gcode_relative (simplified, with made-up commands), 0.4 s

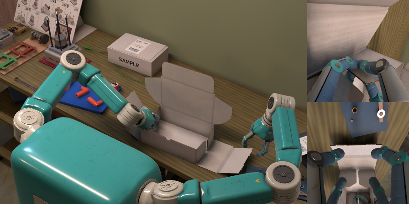R 506 -346 141, -2 27 -96, -73 65 20, 60, tips 0 -37 123, 36 0 123, 0 36 123, -37 0 123. L 500 83 38, 71 0 -70, 48 73 48, 1, tips 0 7 121, 7 0 122, 0 -7 122, -7 0 122. Base. Camera -624 -695 1296, 63 43 -64, 56 -83 -1

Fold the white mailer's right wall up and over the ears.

T1 G91 G1 X1.0 Y-23.6 Z-20.3 A1.9 B0.1 C0.0 S60.1
T2 G91 G1 X0.0 Y0.0 Z0.0 A0.0 B0.0 C0.0 S0.1
